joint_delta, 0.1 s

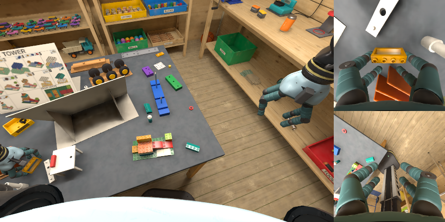R joints 108 78 -93 124 -74 101 -10, 363 -290 1127, -7 4 -100, -54 -84 0, 46, tips 19 -31 131, 19 31 131, -19 31 131, -19 -31 131. L joints 35 101 -90 88 -79 34 152, 226 628 827, 2 8 -100, -98 20 0, 59, tips 19 36 131, 19 -39 131, -19 -24 130, -19 24 130. Torso joints 777. Base. Head 4 56. Camera 123 6 1464, 56 4 -83, 7 -100 0

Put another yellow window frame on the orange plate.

R500500500500500500500499t500500500i500500500m500500500r500500499 L504525512525496515493485t500494500i500509499m500495501r500506501 B500500500
